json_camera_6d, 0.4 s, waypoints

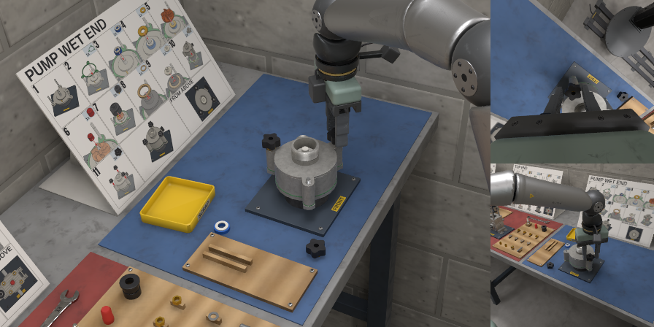R 158 -54 1226, 8 78 62, 20 60 -77, 37. Camera 1714, -8 -78 -62
{"arm": {"position": [0.158, -0.054, 1.226], "rotation": [0.976, -0.188, 0.111, 0.203, 0.599, -0.775], "gripper": 0.037}}

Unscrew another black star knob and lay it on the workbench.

{"arm": {"position": [0.159, -0.054, 1.226], "rotation": [0.975, -0.189, 0.113, 0.206, 0.598, -0.774], "gripper": 0.000}}
